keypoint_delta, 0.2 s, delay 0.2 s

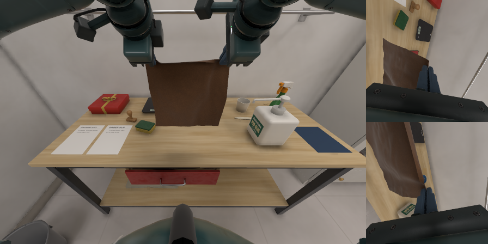R 115 70 375, -2 62 79, -2 -79 62, 2. L -88 71 375, -2 62 78, -1 -78 62, 2. Base. Head 0 38. Camera 1216, 0 62 79, 100 0 0

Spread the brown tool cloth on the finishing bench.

R500500500500503497500496502 L500500499500496504500503498 B489451500
